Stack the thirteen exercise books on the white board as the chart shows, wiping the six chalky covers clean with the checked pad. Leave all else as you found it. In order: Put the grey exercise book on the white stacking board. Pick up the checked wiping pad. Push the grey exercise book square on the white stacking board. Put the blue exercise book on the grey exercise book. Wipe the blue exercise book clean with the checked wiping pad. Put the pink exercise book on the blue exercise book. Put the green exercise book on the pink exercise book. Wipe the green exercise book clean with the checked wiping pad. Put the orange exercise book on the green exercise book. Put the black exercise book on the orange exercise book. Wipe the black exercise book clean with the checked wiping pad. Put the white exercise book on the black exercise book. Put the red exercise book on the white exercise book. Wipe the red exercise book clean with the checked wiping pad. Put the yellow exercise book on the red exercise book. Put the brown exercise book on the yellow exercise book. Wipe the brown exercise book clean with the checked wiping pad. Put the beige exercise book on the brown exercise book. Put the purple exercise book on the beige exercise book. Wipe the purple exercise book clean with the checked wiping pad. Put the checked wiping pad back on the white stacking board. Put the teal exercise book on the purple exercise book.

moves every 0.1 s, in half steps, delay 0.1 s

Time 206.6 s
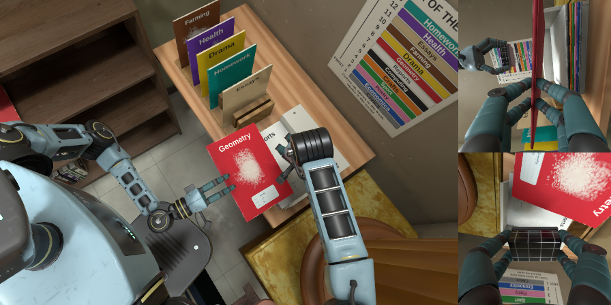C572 R554675303518596520425500566067t519459632i519542632m481542632r481459632e549615212 L509701292586499551494599512000t519508630i519492631m481491631r481507630e409687315

L594500535482492490500
L569500528488494492500
L547500519491496495500
L526500510
hold
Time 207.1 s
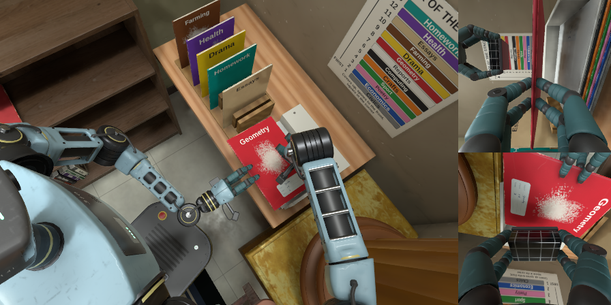C572 R554675303518596520425500566067t519459632i519542632m481542632r481459632e549615212 L526701298583500556500600500000t519508630i519492631m481491631r481507630e421685310

Li500532477m500533477
hold
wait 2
L501502498501500498500
hold
hold
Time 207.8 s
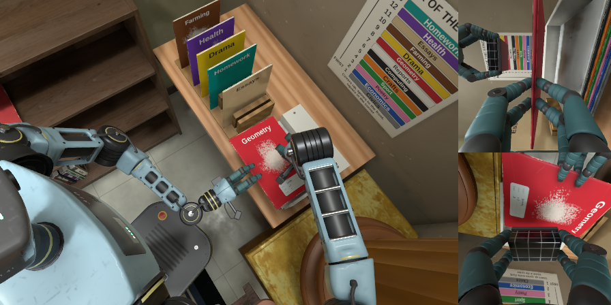C572 R554675303518596520425500566067t519459632i519542632m481542632r481459632e549615212 L526701299583500556500600500000t519508630i519492631m481491631r481507630e421685310

hold
L501512496
L506524495
L512546495499500502500
L516562495498500506500
